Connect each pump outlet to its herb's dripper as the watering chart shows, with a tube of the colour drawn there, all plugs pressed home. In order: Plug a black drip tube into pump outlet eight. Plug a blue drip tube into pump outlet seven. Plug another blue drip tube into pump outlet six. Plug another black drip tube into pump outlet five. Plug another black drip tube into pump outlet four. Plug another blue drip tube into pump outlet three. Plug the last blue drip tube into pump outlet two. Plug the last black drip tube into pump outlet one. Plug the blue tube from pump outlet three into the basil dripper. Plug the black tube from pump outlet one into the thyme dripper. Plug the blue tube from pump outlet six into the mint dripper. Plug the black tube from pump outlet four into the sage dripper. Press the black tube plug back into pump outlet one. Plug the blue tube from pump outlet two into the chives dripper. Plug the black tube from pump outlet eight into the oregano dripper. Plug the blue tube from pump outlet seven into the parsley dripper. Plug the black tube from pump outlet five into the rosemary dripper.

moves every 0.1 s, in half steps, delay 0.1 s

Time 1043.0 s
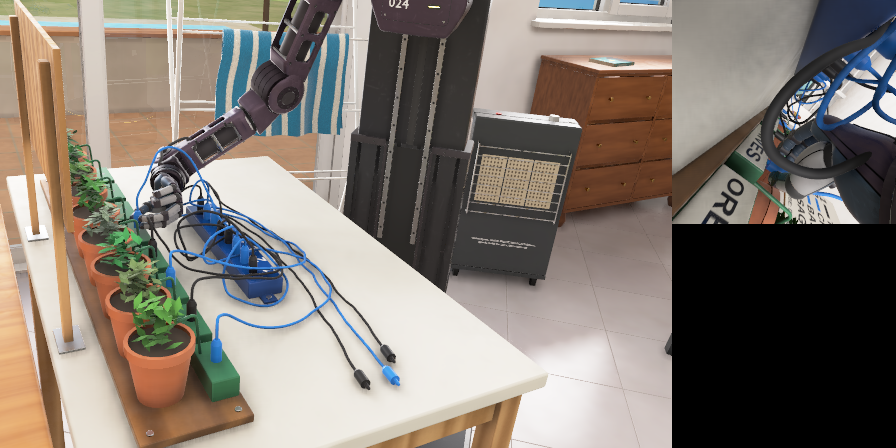C524 R426620507447510416585500447009t512528604i520550605m504550605r491536547l482535542e476572577

hold
hold
hold
hold
R500500498t502507498i499497499m500497499
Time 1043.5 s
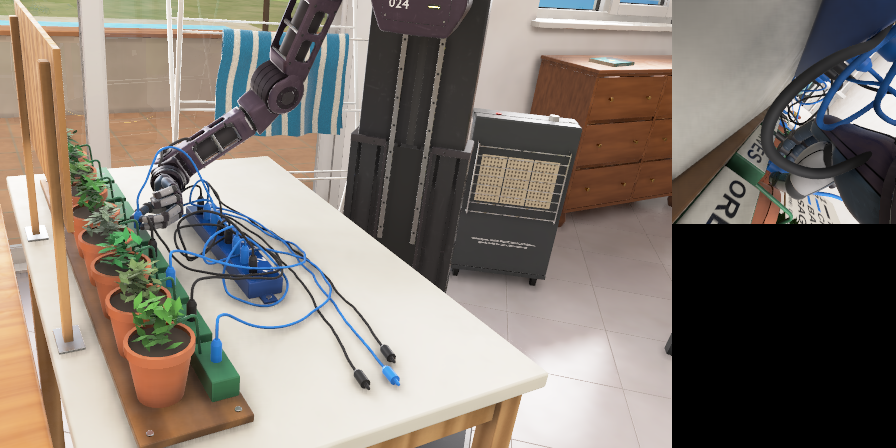C524 R426620507447510416585500447009t512528604i520549604m504550605r491536547l482535542e476572577

Rt501500500i500499500m500499500
R502498500t500498500i500502500m500502500
R502498500502500498500t500498500i500503500m500503500
R500494500512498492500i500502500
R500490500524494486500
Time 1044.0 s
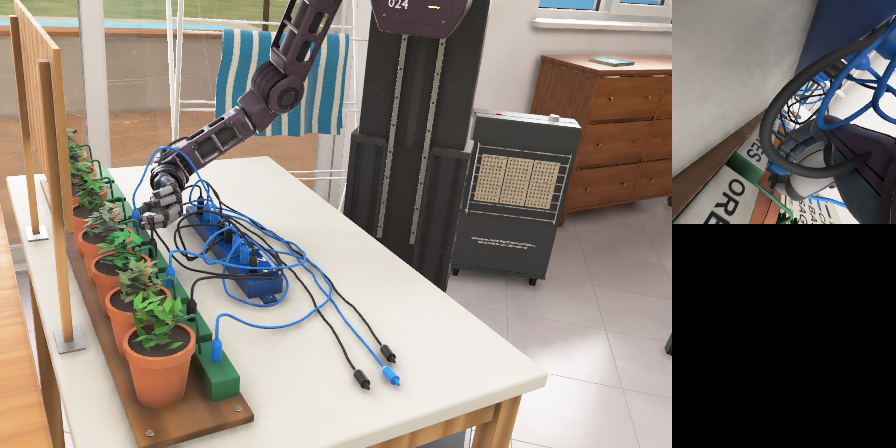C524 R425620507448514416585500447015t512525604i519552605m504553605r491536547l482535542e477572578

R500488500530494482500t500499500m500501500r500500501l500500501
R500488498532496482500i500501500m500501500r500499503l500499503e486486532
R500486498532498482500i500502500r501497504l501497503e482484528
R500486498532500480500t501499500m501501500r500499505l500499503
R502488498532504480500l501498503
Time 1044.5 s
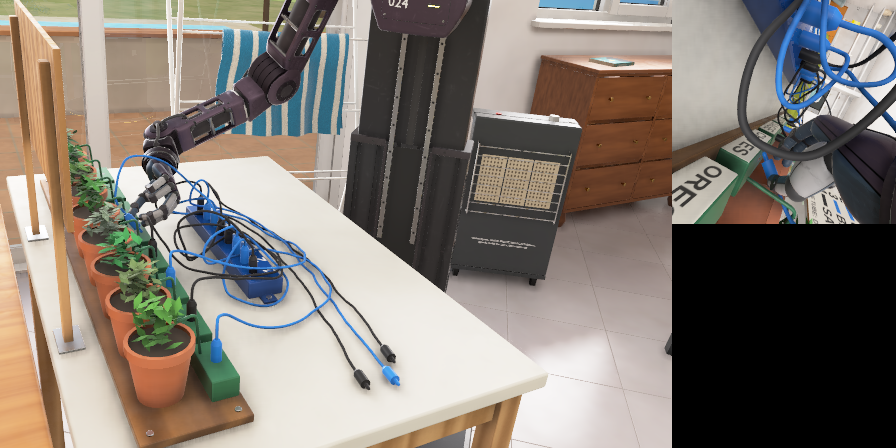C524 R425618507454541421586500450017t512525604i519554605m505554605r492534550l482533545e474570585

R502488496530508480500r500500502l500500504
R502488496530510480500r500500502
R500488496528514480500
R500488496526516482500r500500502l501500501
R502490494526518482500
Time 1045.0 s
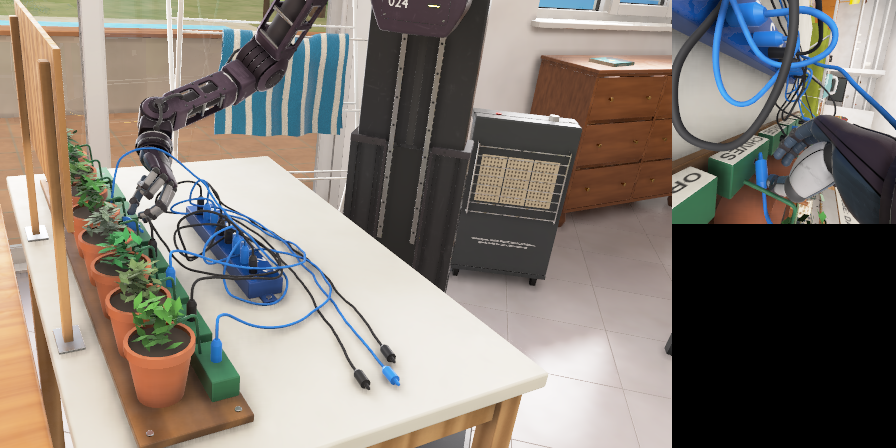C524 R425616507457567439582500442018t513524604i519554605m505554605r492534554l482533549e466564591

R502492494524520480500
R500492496522524480500r500500501
R500492496520524480500
R502494496520526480500
R502496494518526478500
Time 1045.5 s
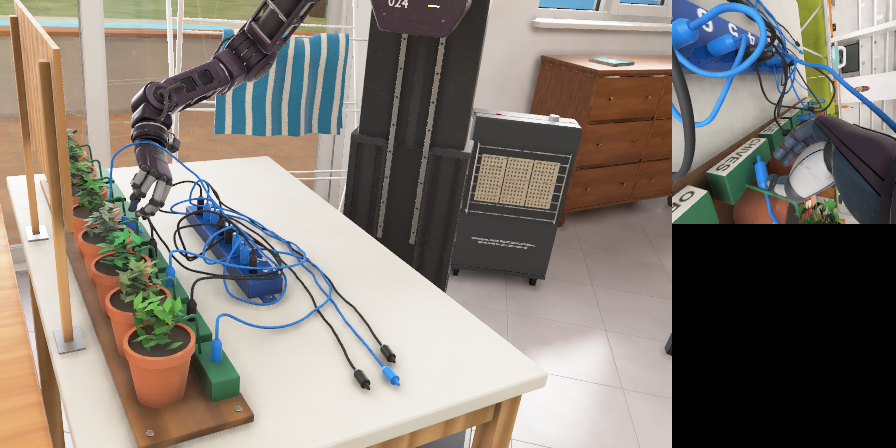C524 R425615507461584462570500428018t513524604i519554605m505554605r492534555l482533550e460560592

R500496494516526478500e496504482
R500498494516526480500
R500498496514526480500
R500498496510524482500
R500498498508518486500
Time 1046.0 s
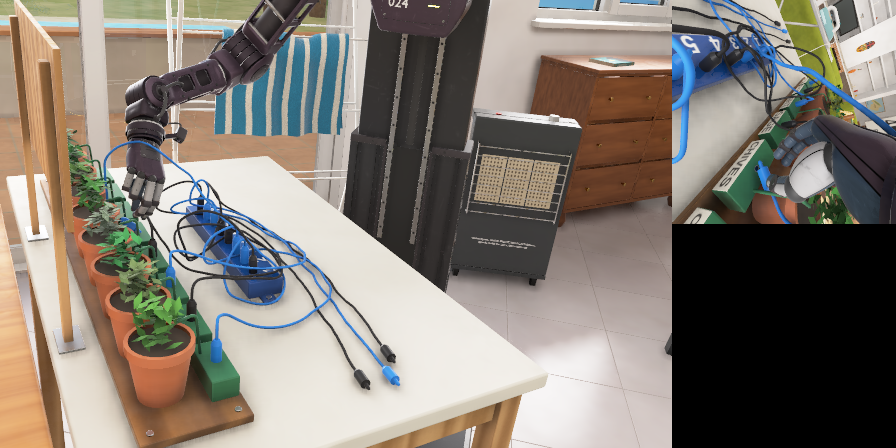C524 R425615506471594482551500414018t513524604i519554605m505554605r492534555l482533550e459561588

hold
hold
hold
hold
hold
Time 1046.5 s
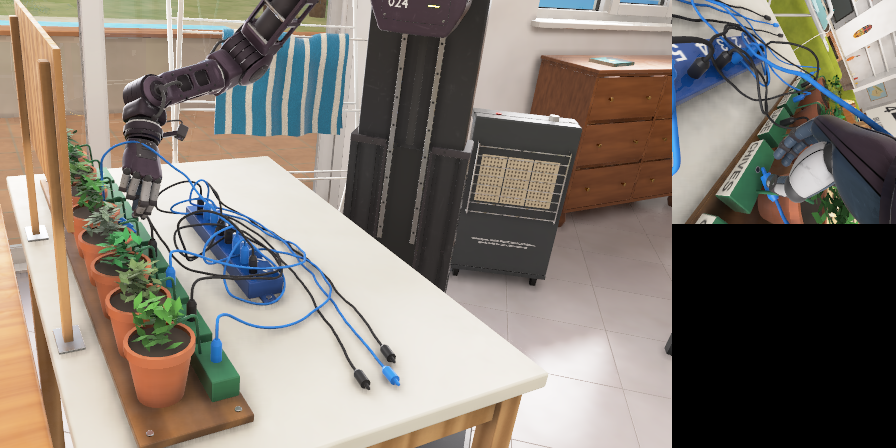C524 R425615506474596486546500411018t513524604i519554605m505554605r492534555l482533550e459561586

hold
hold
hold
hold
hold
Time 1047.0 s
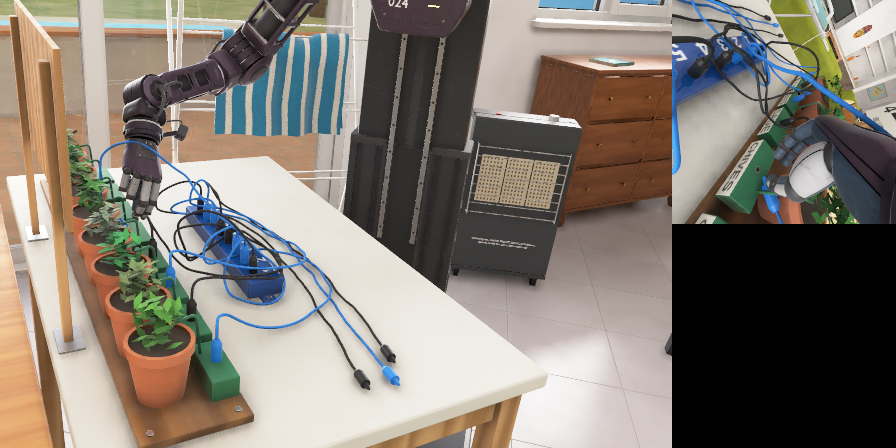C524 R425615506474595486546500411018t513524604i519554605m505554605r492534555l482533550e459561586

hold
hold
hold
hold
hold
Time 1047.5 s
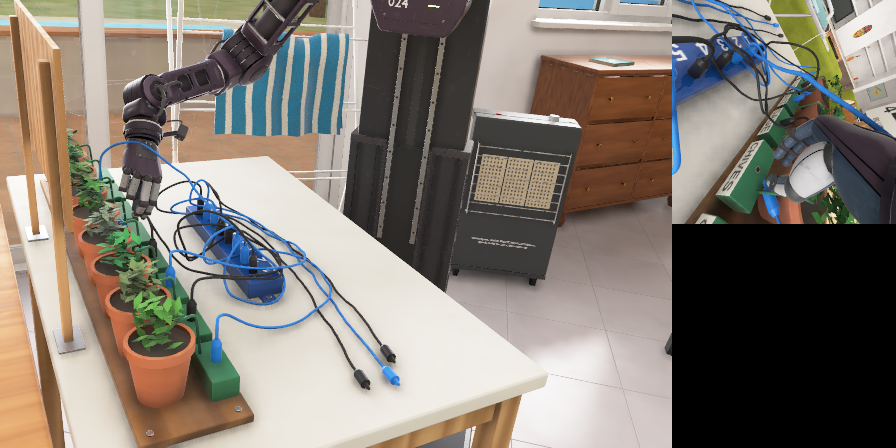C524 R425615506474595486546500411018t513524604i519554605m505554605r492534555l482533550e459561586

hold
R500490502
R500480504
R498470508
R498462512
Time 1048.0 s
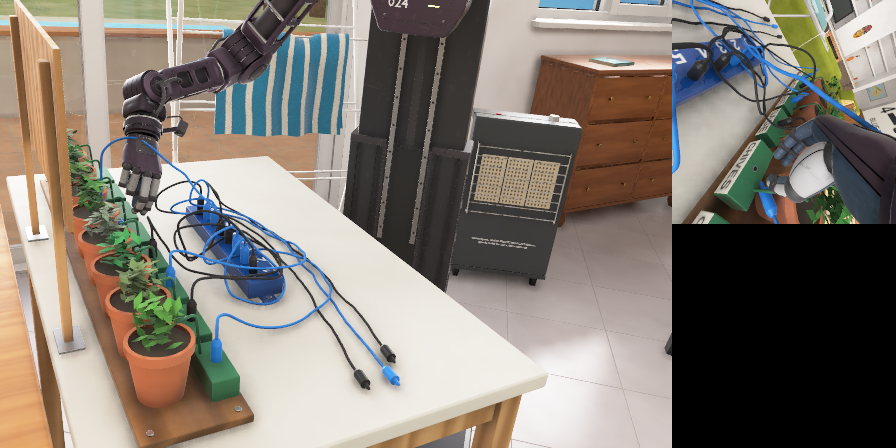C524 R425612507474595486546500411018t513524604i519554605m505554605r492534555l482533550e458560587

R500460520500504500500
R500462526500508500500
R504472534500514500500
R508480540500520500500
R512490544500524500500
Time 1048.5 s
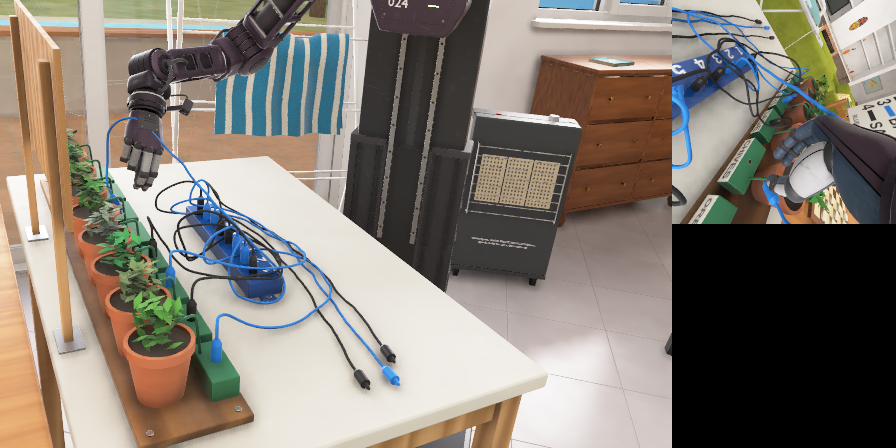C524 R425603514472595488538500408018t513524604i519554605m505554605r492534555l482533550e460558597

R514496546502524500500
R514498546502524500500
R514500544500524500500
R514500544500524500500
R514500544500524500500
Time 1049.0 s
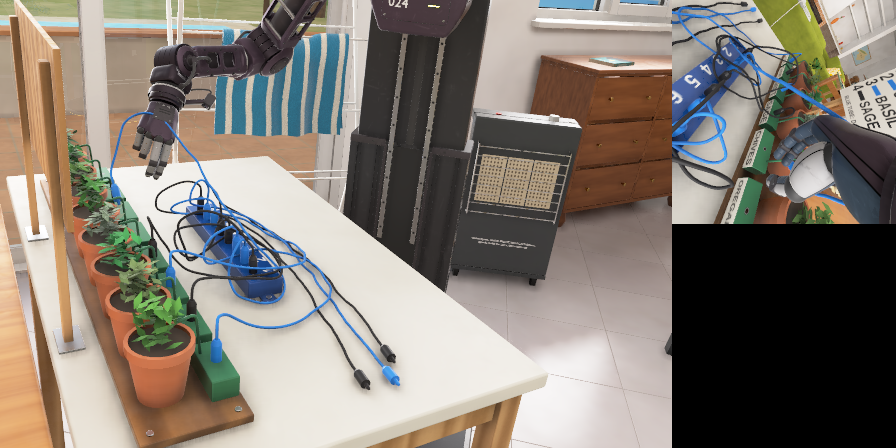C524 R428603525471595494520500402018t513524604i519554605m505554605r492534555l482533550e468559604

R514500544500524500500
R514502544500524500500
R514500544500524500500e546498526
R512500544502522500500
R510500538502520500500
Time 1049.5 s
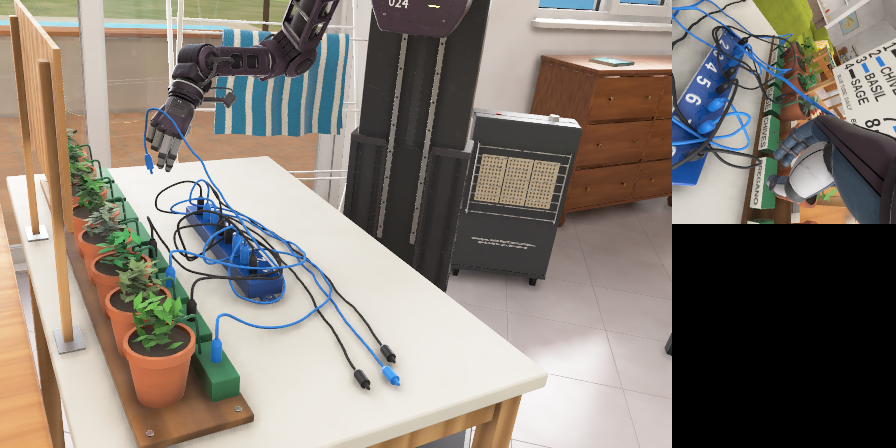C524 R431603538470596501497500400018t513524604i519554605m505554605r492534555l482533550e483559613

R510502530500516500500
R508500522500512500500
R506500514500510500500
R504500506
R502500502
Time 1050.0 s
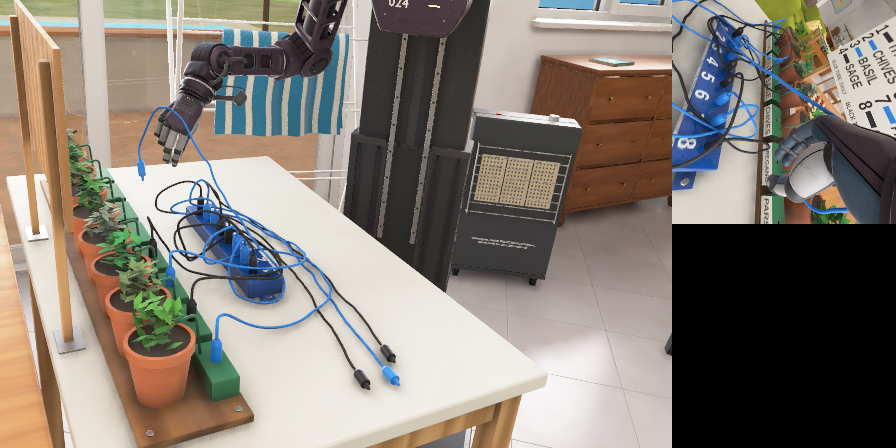C524 R432603544471596504487500401018t513524604i519554605m505554605r492534555l482533550e489560615

hold
hold
R502500498
hold
hold
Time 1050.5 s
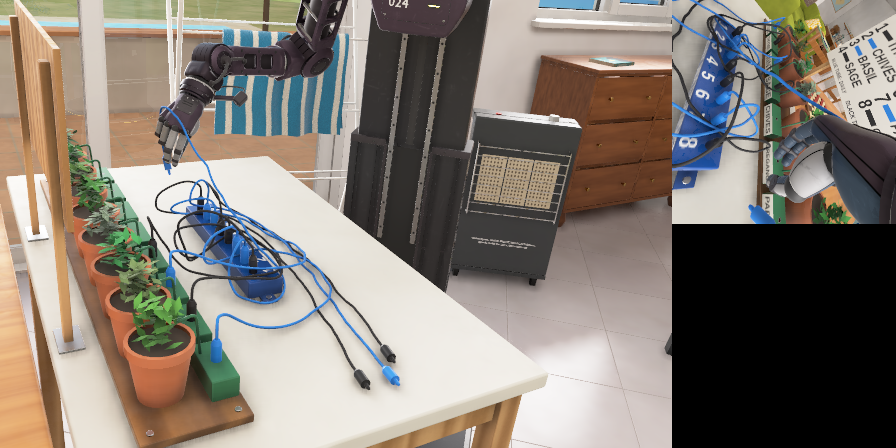C524 R432603544471596504487500401018t513524604i519554605m505554605r492534555l482533550e490560615

hold
hold
hold
hold
hold
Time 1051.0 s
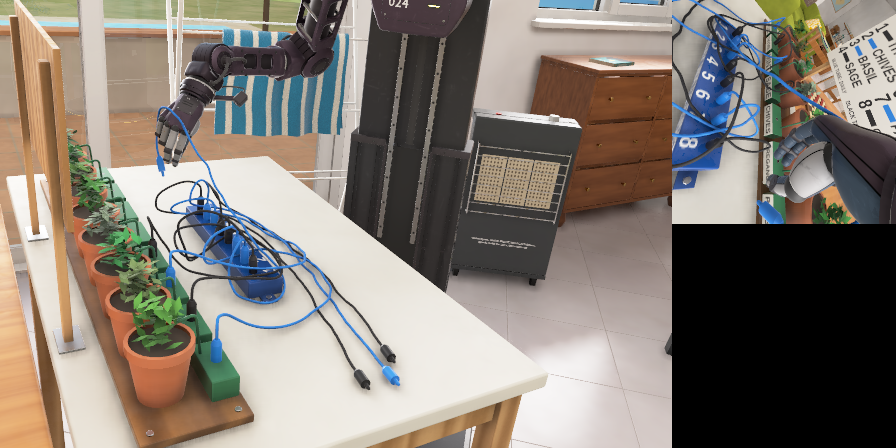C524 R432603544471596504487500401018t513524604i519554605m505554605r492534555l482533550e490560615

hold
hold
hold
hold
hold
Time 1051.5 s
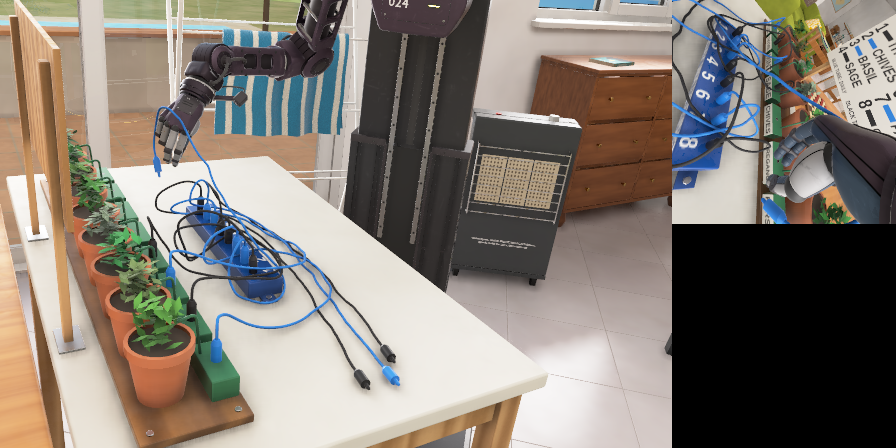C524 R432603544471596504487500401018t513524604i519554605m505554605r492534555l482533550e490560615

hold
hold
hold
hold
hold
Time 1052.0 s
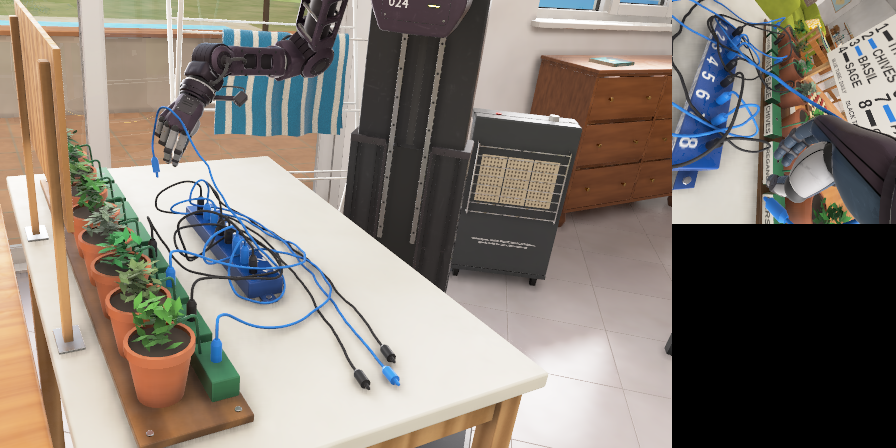C524 R432603544471596504487500401018t513524604i519554605m505554605r492534555l482533550e490560615

hold
hold
hold
R500506504500502500500
R498514512500506500500
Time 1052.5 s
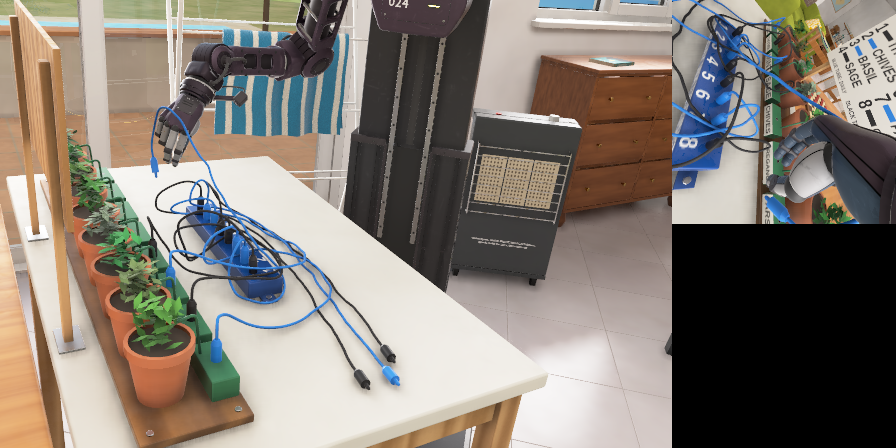C524 R432603544471596504487500401018t513524604i519554605m505554605r492534555l482533550e490560615

R496522520500512500500
R494526524500514500500
R494532526502516500500
R494536526502516502500e520504498
R496540524500518500500
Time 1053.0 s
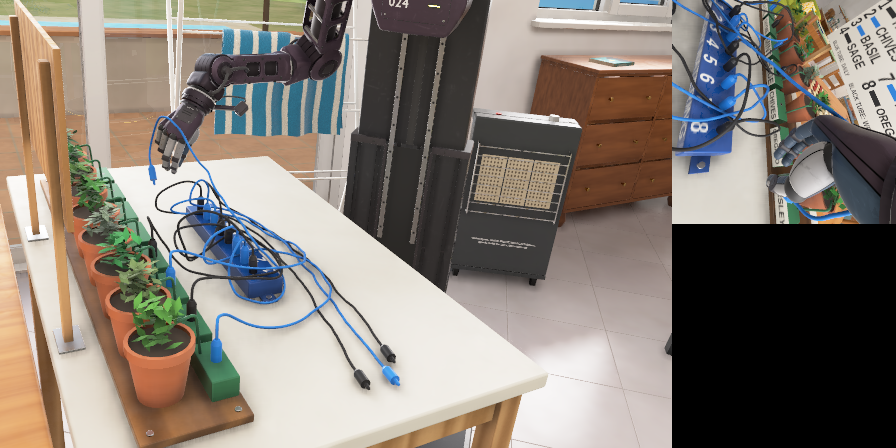C524 R430610551472596508475500403018t513524604i519554605m505554605r492534555l482533550e496561614

R496540522500518500500
R498542518500516500500
R500544514500516502500
R502546512500514500500
R502546508500512500500
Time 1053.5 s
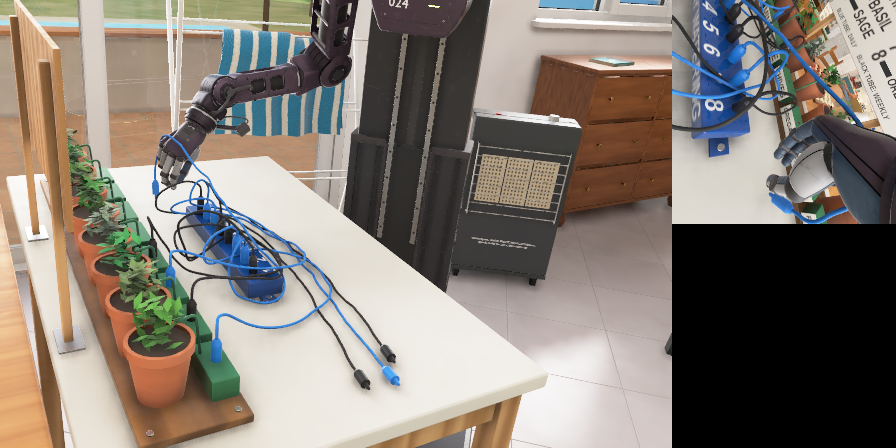C524 R430622556473596511461500408018t513524604i519554605m505554605r492534555l482533550e502564610

R500540506
R502536506e496502496
R502528504e492500502
R502520504e496500502
R508512506e502498504
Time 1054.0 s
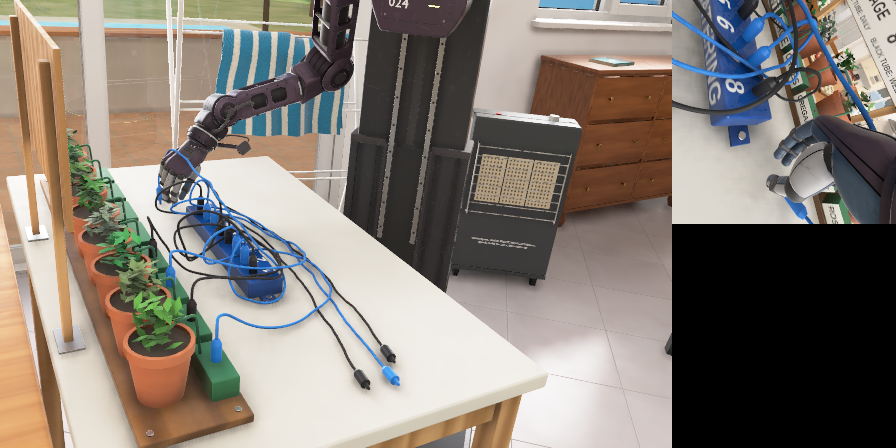C524 R430630558473596512459500409018t513524604i519554605m505554605r492534555l482533550e502565609

R514504510e510494508
R524500516e518490514
R530500520e524488518
R532498524e524484522
R532496524e520478530
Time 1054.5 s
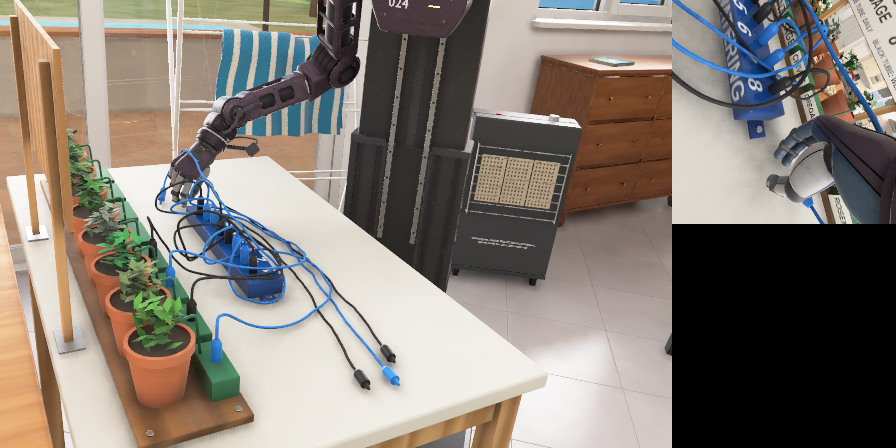C524 R435631561473596512459500409018t513524604i519554605m505554605r492534555l482533550e505563611

R534492524e514470536
R532490524e510468538
R530488522e506468538
R526490518e502470532
R522490512e504476524
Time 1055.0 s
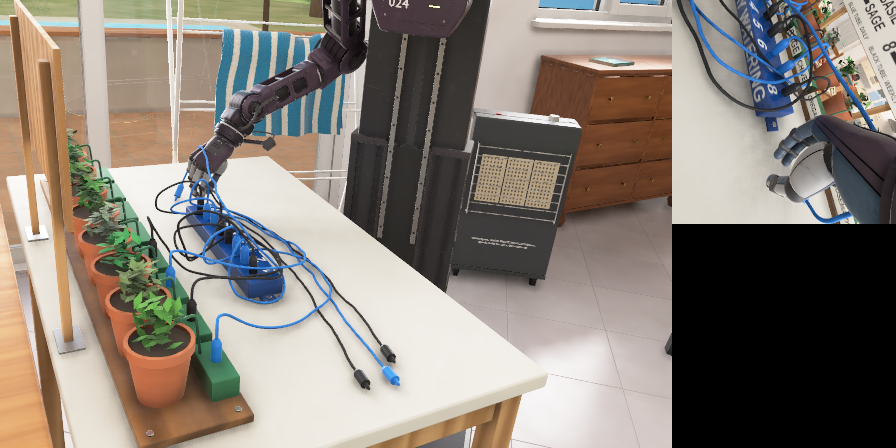C524 R443628568473596512459500409018t513524604i519554605m505554605r492534555l482533550e509555621

R516494508e506486514
R510496504e504494508
Re500498502
hold
hold
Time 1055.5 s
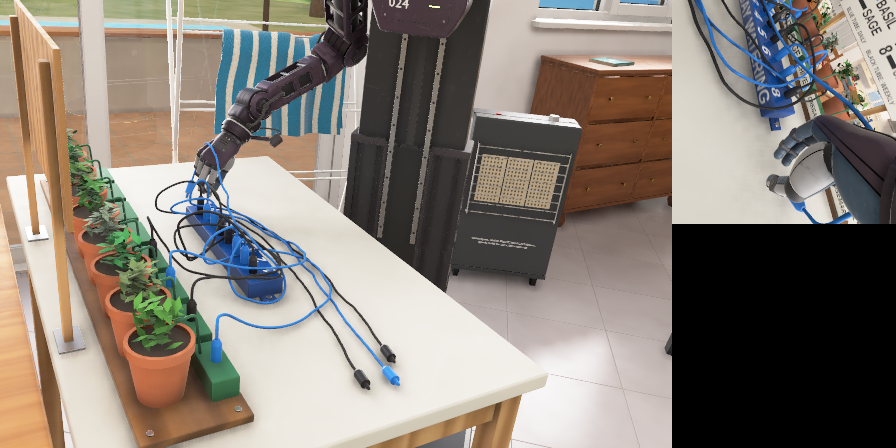C524 R445627570473596512459500409018t513524604i519554605m505554605r492534555l482533550e510553623

hold
hold
hold
hold
hold
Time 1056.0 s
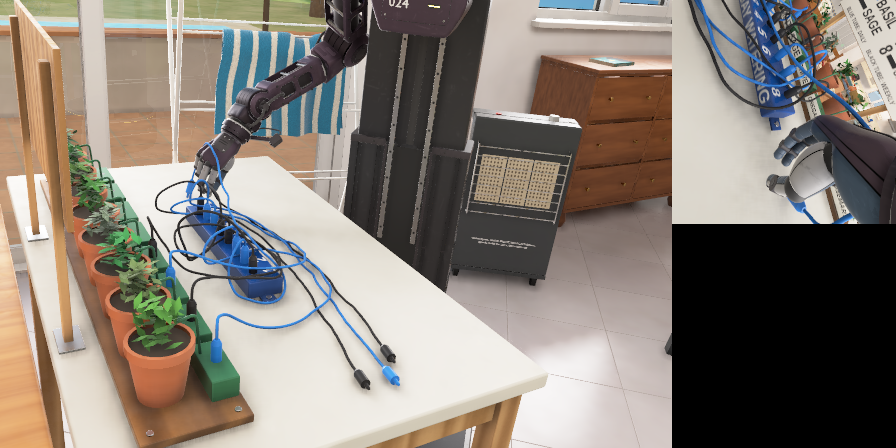C524 R445627570473596512459500409018t513524604i519554605m505554605r492534555l482533550e510553623

hold
R504498502508500498500e496500502
R506498508516500494500e496502498
R508498512526500488500e496508492
R508498516530500486500e496512488
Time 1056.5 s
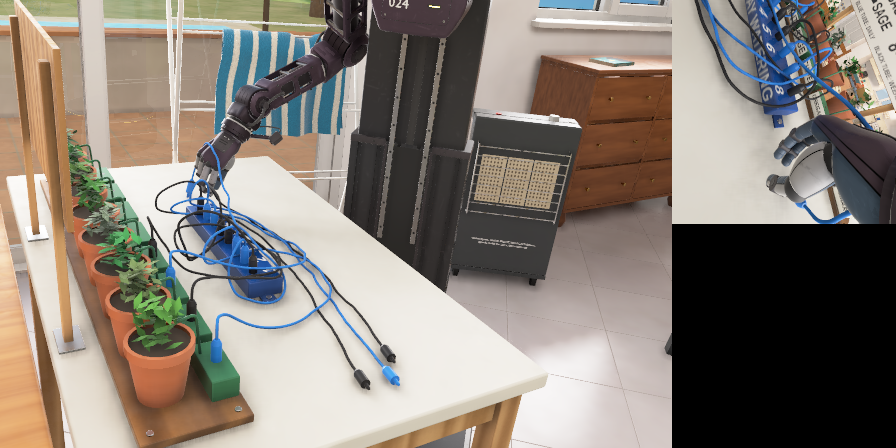C524 R446627571476595518459507409018t513524604i519554605m505554605r492534555l482533550e510553623

R510498516532500486500e492512488
R510498518532500486500e486512490
R510498518532502486500e480512490
R508498516532500486500e468506496
R508498516532500484500e416478523
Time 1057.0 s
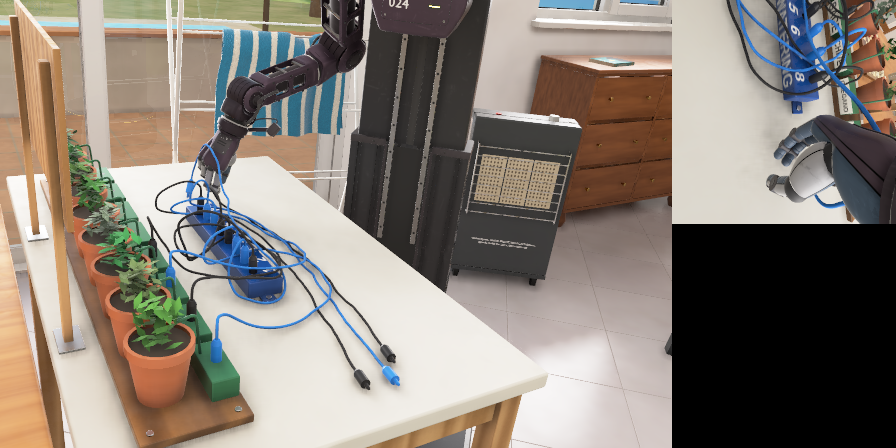C524 R448627577489588546462539416018t513524604i520554605m505554605r492534555l482533550e506556620

R510498516532500484500e374454537
R510500520532500486500e394464523
R510500520530500488500e438488500
R510498514524500490500
R510496510518500492500
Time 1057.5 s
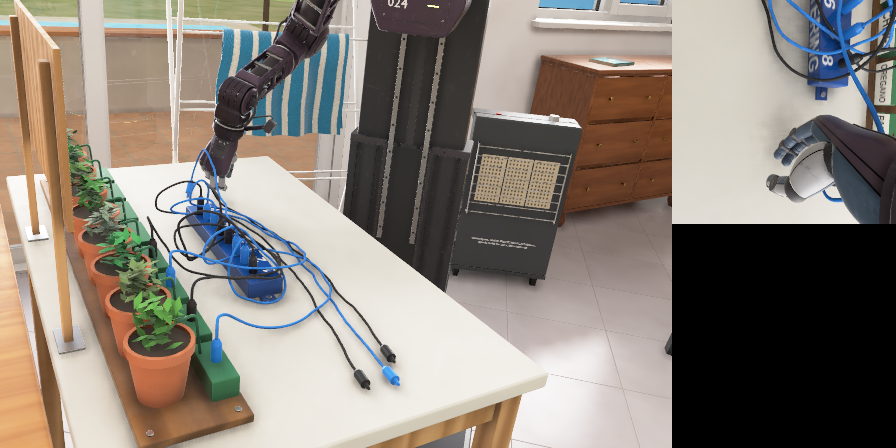C524 R450626583497575566467561428018t513524604i519554605m505554605r492534555l482533550e487551624

R514492520510500494500e510500502
R516486532e538494516
R518478538e550490520
R518476532e548490516
R512484518e530494508
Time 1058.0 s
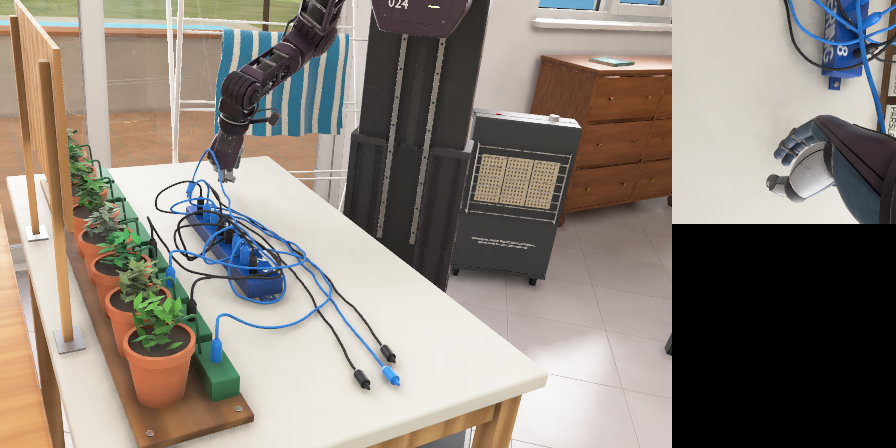C524 R454622590499571570470567432018t513524604i519554605m505554605r492534555l482533550e494550626

R504494506
hold
hold
hold
hold
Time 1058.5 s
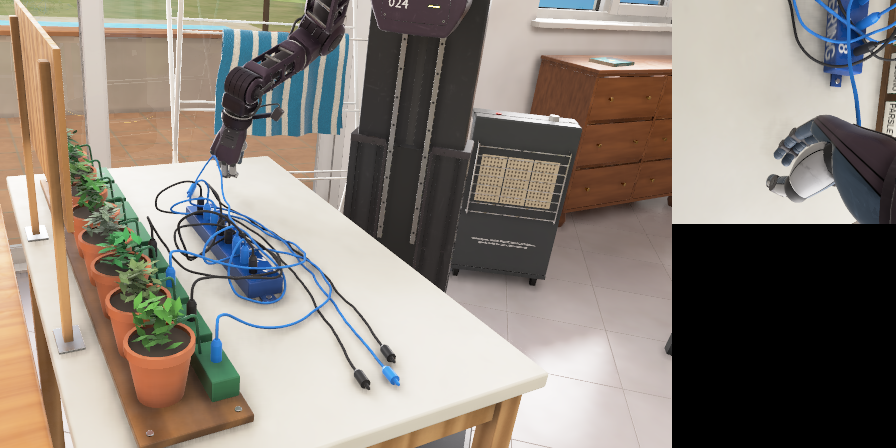C524 R455621591499571570470567432018t513524604i519554605m505554605r492534555l482533550e495549627

R502494498
R502482498e498484498
R502466498e498466498
R500452498e498454500
R500446496e498454502
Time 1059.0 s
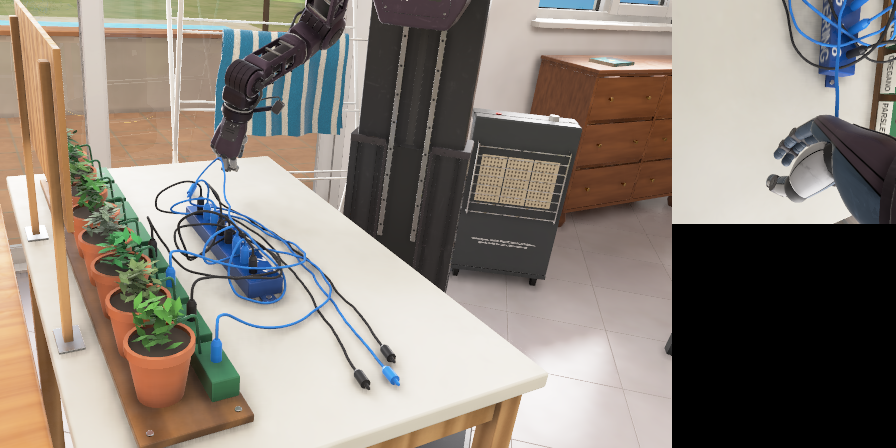C524 R455615591499571570470567432018t513524604i519554605m505554605r492534555l482533550e495544627

R502450498e498456502
R502458498e500458500
R502462498e500458498
R502468498e498460494
R502482498
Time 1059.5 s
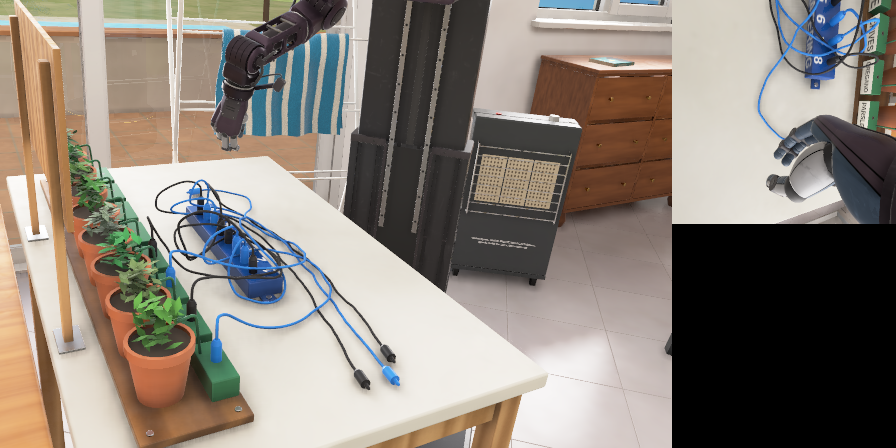C524 R455605591499571570470567432018t513524604i519554605m505554605r492534555l482533550e495533627

hold
hold
hold
hold
hold
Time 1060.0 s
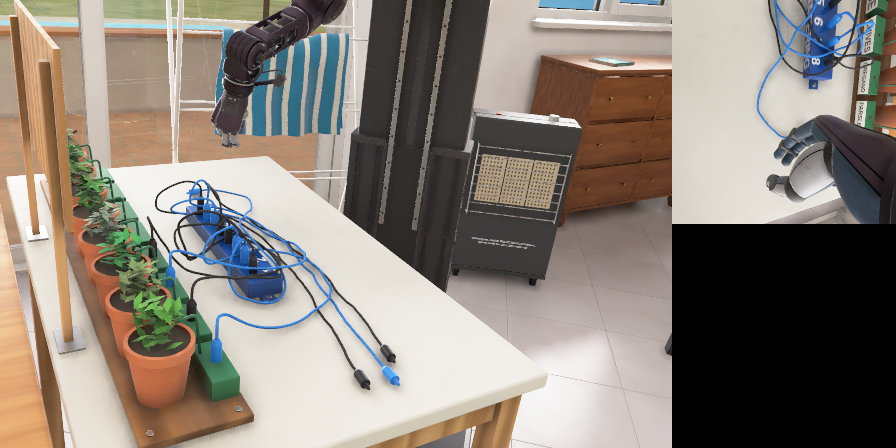C524 R455604591499571570470567432018t513524604i519554605m505554605r492534555l482533550e495532627

hold
hold
hold
hold
R494502496494504504500
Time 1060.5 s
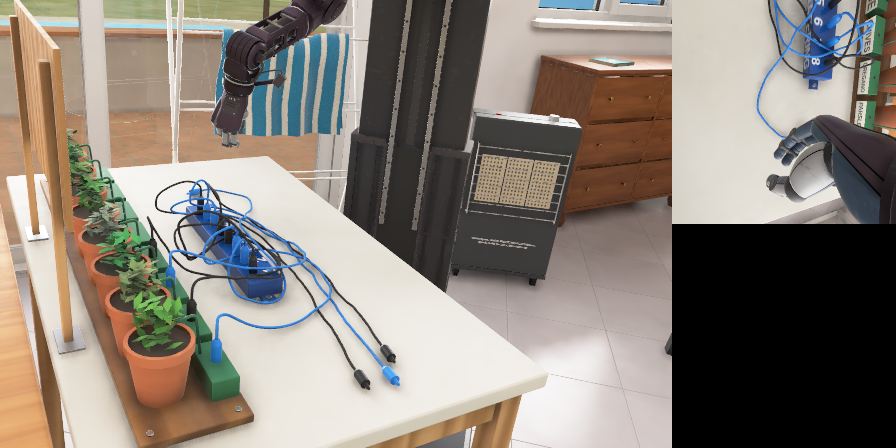C524 R455604591499571570470567432018t513524604i519554605m505554605r492534555l482533550e495532627

R486504496488508508500
R482508496480512510500
R480510494474514512500e536502498
R480510494468516514500e554512488
R482510496466518514500e562518482
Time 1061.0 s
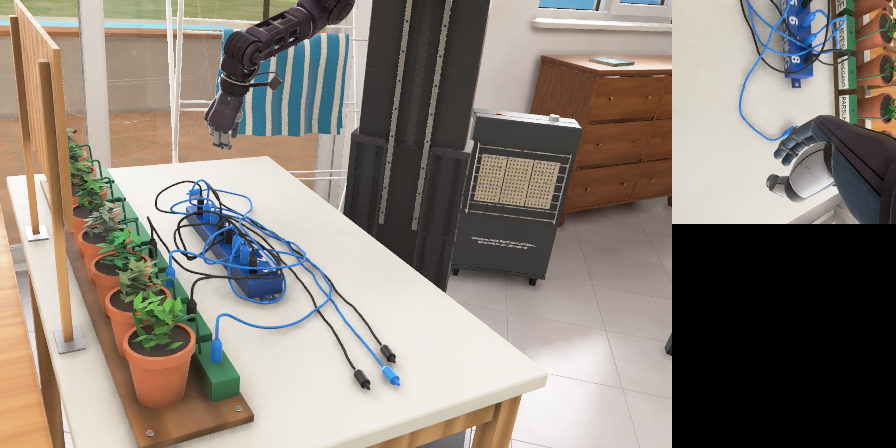C524 R450606590500581558459553426018t513524604i519554605m505554605r492534555l482533550e500532627

R486508498466518514500e552510488
R486508500466518512500
R486508504466518510500
R486508508466520510500
R488506508466520510500
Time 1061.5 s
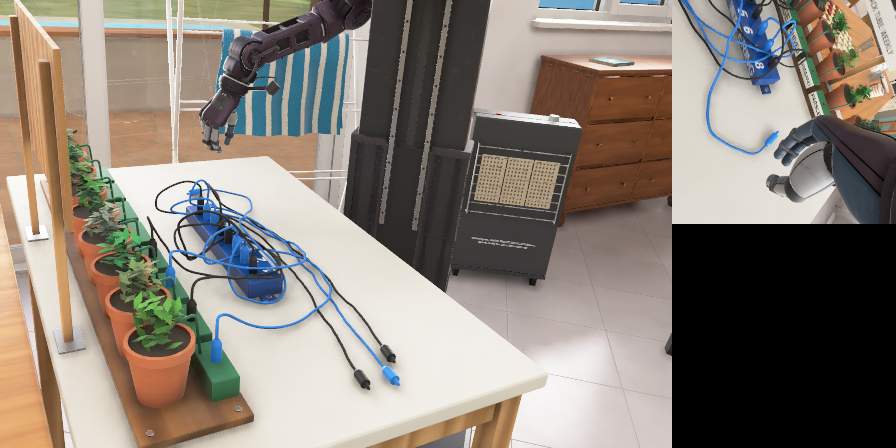C524 R446609590498596529441522423018t513524604i519554605m505554605r492534555l482533550e511533625

R490506506466520508500
R492506504466522506500e490478518
R492506502466522504500e484478520
R494506498466522502500e480480520
R498506494466524500500
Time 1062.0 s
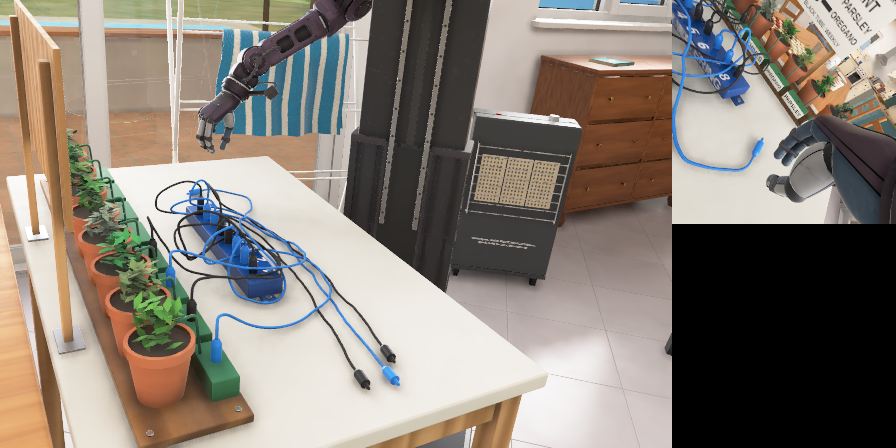C524 R443611590496600500426497432018t513524604i519554605m505554605r492534555l482533550e509528629

R498506490468526500500
R500508492472528498500
R498508490472528496500e516520482
R498506490472530494500e532532470
R498506492476532492500e524526474
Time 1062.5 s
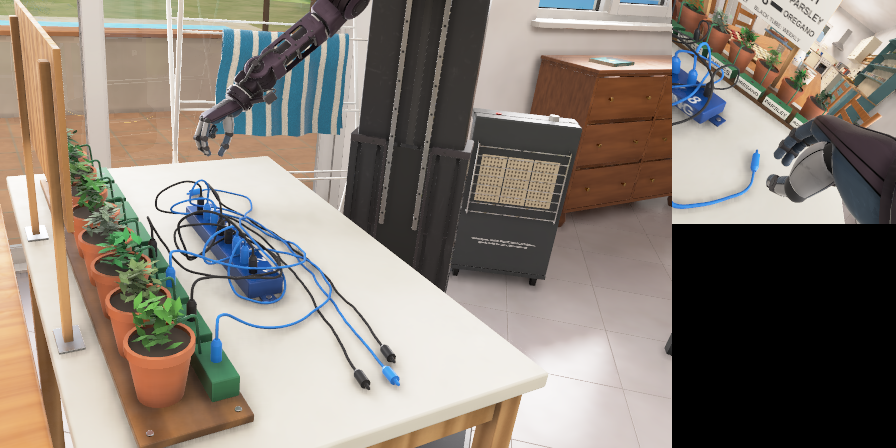C524 R442613588496597475412485454018t513524604i519554605m505554605r492534555l482533550e510530628

R498508494480534490500e508512488
R496508494484536490500e488496504
R494506496488536488500
R496504496492532490500
R496504496496528492500e448476524
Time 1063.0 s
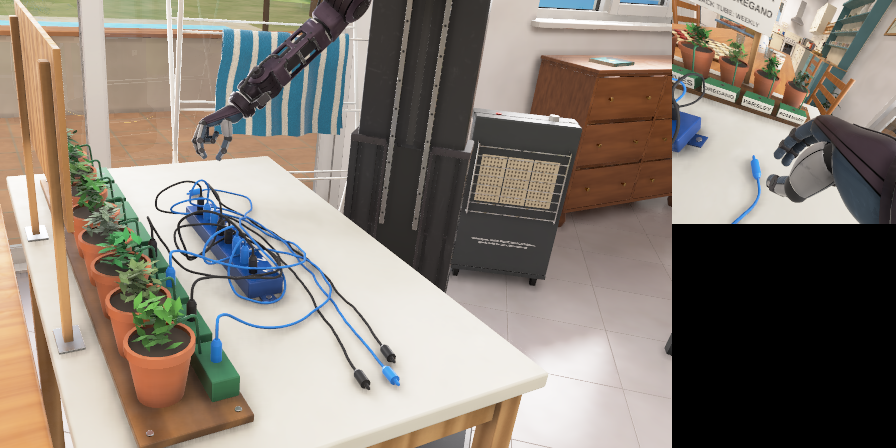C524 R441615587495593464402488482018t513524604i519554605m505554605r492534555l482533550e508530628

R498504494500524492500
R500502494502522494500
R498504496504526492500
R498506496506532492500
R498506494508536490500
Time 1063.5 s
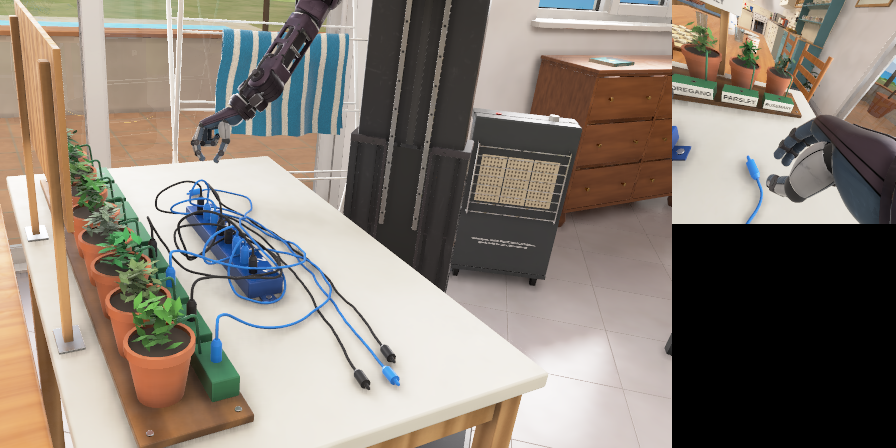C524 R440616587493594466400495505018t513524604i519554605m505554605r492534555l482533550e496525632

R498506492510536490500
R498508492514536492500
R498508492516538494500
R498508490516538496500e488530474
R498508492518536496500e492534470
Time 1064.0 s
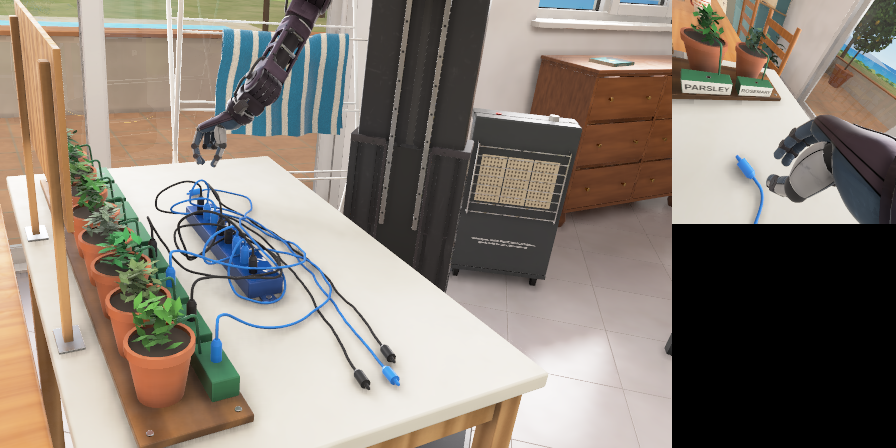C524 R440618586491597478407499536018t513524604i519554605m505554605r492534555l482533550e490528629

R498508492518532498500e496536468
R498510492514526498500
R496514490510518500500
R494518490506510500500
R498512492504504500500
